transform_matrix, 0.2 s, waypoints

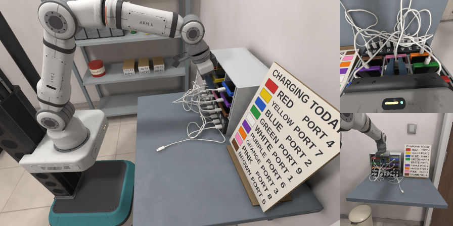R 698 21 134, 35 4 -93, -11 99 0, 11. Camera 559 -555 508, -3 75 -66, 100 0 -5
matrix: -0.929 -0.107 0.355 0.698 -0.101 0.994 0.036 0.021 -0.357 -0.003 -0.934 0.134; gripper: 0.011

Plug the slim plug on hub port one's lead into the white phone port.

matrix: -0.929 -0.108 0.355 0.698 -0.102 0.994 0.036 0.021 -0.356 -0.003 -0.934 0.133; gripper: 0.026
